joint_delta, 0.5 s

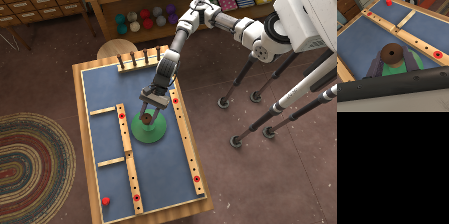R joints 64 73 -88 124 -111 47 9, 756 126 127, 52 63 -57, 77 -63 1, 40. Torso joints 636. Base. Camera 732 425 1062, -7 -31 -95, -97 22 0

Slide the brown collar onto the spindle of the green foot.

R503490486496493494495490
